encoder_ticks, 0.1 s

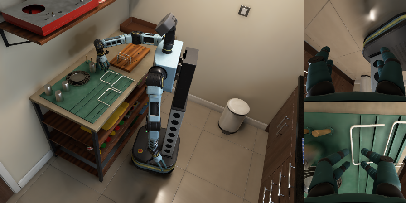R joints 76 19 -82 57 -96 91 52, 558 -131 928, -14 3 -99, -96 25 15, 26, tips 18 -21 131, 19 21 131, -19 21 131, -19 -21 131. L joints -12 33 -76 43 -122 16 -21, -63 328 481, -31 -5 -95, 70 -68 -19, 112, tips 19 66 131, 19 -66 131, -19 -66 131, -19 66 131. Torso joints 746. Base. Camera -61 1267 2128, 9 -69 -72, -97 -23 10
2916,2269,1115,2700,955,3085,2637,26,18,-21,131,19,21,131,-19,21,131,-19,-21,131,1909,2419,1183,2533,657,2236,1807,112,19,66,131,19,-66,131,-19,-66,131,-19,66,131,746,0,0,2048

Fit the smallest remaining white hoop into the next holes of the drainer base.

2912,2269,1113,2699,951,3077,2636,26,18,-21,130,19,22,131,-19,21,131,-19,-21,131,1909,2419,1183,2533,657,2236,1807,112,19,66,131,19,-66,131,-19,-66,131,-19,66,131,746,0,0,2048
